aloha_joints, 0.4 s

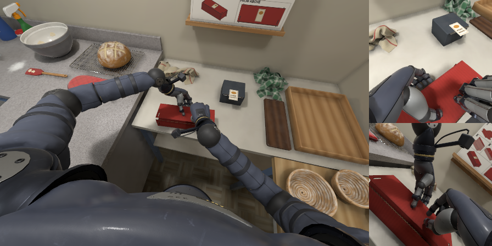R joints 18 12 -57 115 -17 -69 44, 470 57 100, 35 13 -93, 87 31 38, 0, tips 15 37 124, 16 57 126, 6 43 75, -10 40 66, -21 39 59. L joints 56 43 -73 92 78 -53 44, 519 99 71, -42 -44 -79, -91 23 35, 64, tips 15 -7 124, 21 -85 125, 4 -86 125, -13 -86 122, -28 -89 109. Torso joints 780. Base. Camera 115 15 635, 49 12 -86, 23 -97 0
[0.969, 0.742, -1.279, 1.603, 1.360, -0.933, 0.763, 0.67, 0.015, -0.007, 0.124, 0.021, -0.085, 0.125, 0.004, -0.086, 0.125, -0.013, -0.086, 0.122, -0.028, -0.089, 0.109, 0.321, 0.203, -0.992, 2.001, -0.289, -1.210, 0.763, 0.00, 0.015, 0.037, 0.124, 0.016, 0.057, 0.126, 0.006, 0.043, 0.075, -0.010, 0.040, 0.066, -0.021, 0.039, 0.059, 0.780, 0.000, 0.000, 0.000]

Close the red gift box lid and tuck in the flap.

[0.968, 0.765, -1.312, 1.644, 1.290, -0.861, 0.796, 0.50, 0.013, -0.011, 0.125, 0.021, -0.085, 0.125, 0.004, -0.085, 0.124, -0.013, -0.086, 0.122, -0.028, -0.088, 0.109, 0.304, 0.206, -0.998, 1.974, -0.312, -1.175, 0.780, 0.00, 0.015, 0.037, 0.124, 0.016, 0.057, 0.125, 0.006, 0.044, 0.075, -0.010, 0.041, 0.067, -0.021, 0.039, 0.059, 0.780, 0.000, 0.000, 0.000]
